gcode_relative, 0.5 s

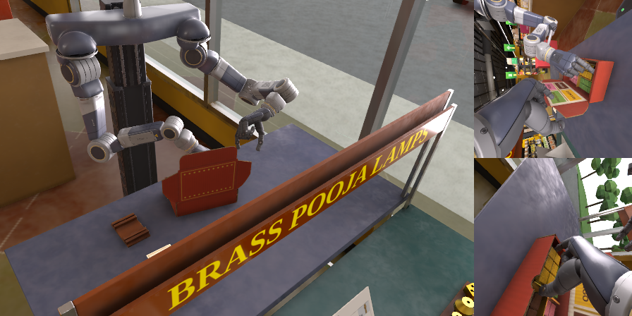R 412 122 55, 44 -4 -90, 14 99 3, 58, tips 14 -2 125, 15 97 126, 7 45 63, -10 42 56, -22 42 51. L 491 224 215, 58 -39 -72, 53 85 -4, 35, tips 15 -12 125, 15 -81 126, 6 -44 75, -10 -40 66, -22 -39 60. Base. Camera 1360 -401 963, -66 45 -60, 51 86 7

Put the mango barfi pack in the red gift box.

T1 G91 G1 X0.4 Y-0.7 Z-2.0 A-1.0 B0.1 C0.0 S61.9
T1 M100 (thumb) -0.3 -13.3 -1.2
T1 M100 (index) -0.8 11.3 -1.2
T1 M100 (ring) 0.0 -1.8 0.0
